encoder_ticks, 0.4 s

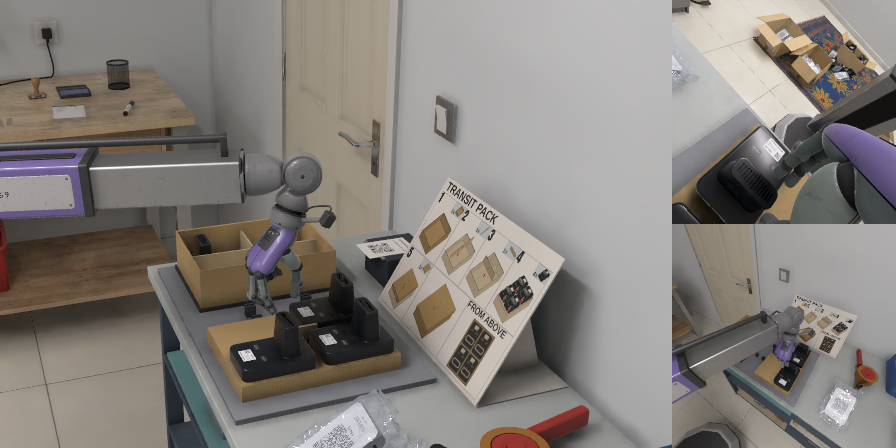R joints 16 93 232 -10 -110 149, 689 -227 159, 28 6 -96, -93 -21 -29, 35, tips 15 22 121, 23 73 123, 7 73 123, -8 31 78, -18 32 70. Torso joints 699. Base. Camera 299 -1662 945, 30 87 -40, 95 -31 2
2235,3104,232,1930,792,3740,35,15,22,121,23,73,123,7,73,123,-8,31,78,-18,32,70,699,0,0,2048

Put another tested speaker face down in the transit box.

2257,3098,245,1954,788,3815,36,15,22,121,23,73,123,7,73,123,-8,32,77,-18,33,71,699,0,0,2048
